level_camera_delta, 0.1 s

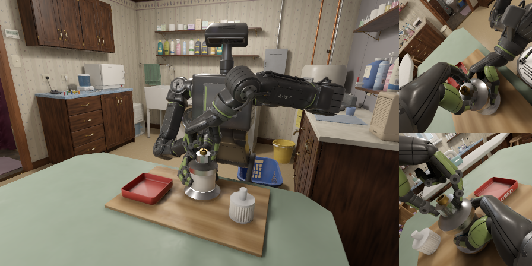R 17 303 540, 33 41 -85, -93 0 -36, 63, tips 16 9 124, 25 86 126, 8 88 125, -10 43 56, -22 42 51. L 14 229 540, 2 100 0, 90 -2 -44, 34, tips 13 -19 124, 24 -68 125, 5 -68 125, -9 -40 58, -21 -39 53. Base. Camera 355, 1 29 96, 100 -2 0

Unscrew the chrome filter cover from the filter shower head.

R500500500500500501485t504556479i496466493m498469492r500499500l501499500 L502501500499451501485t505471492i498515496m500514495r500499498l500499499 B500500500
